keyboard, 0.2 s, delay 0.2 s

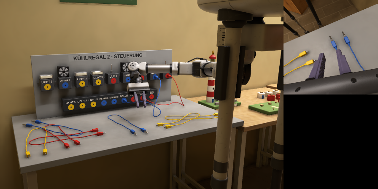R -3 391 1375, 17 75 -63, -96 -1 -27, 28. Base. Camera 508, 0 24 97, 100 0 0

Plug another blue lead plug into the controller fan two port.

> d2 f15 s13 q3
